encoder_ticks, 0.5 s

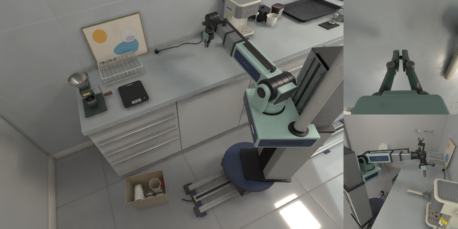R joints 62 100 77 77 -2 -85 4, 352 -591 1002, 10 -24 -97, -92 -40 1, 6. Torso joints 622. Base. Camera 460 754 1815, 11 -64 -76, -99 -6 -10
2758,3189,77,77,2030,1078,2094,6,622,0,0,2048

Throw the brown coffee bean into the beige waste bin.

2598,3192,67,67,2035,1078,2086,4,622,0,0,2048
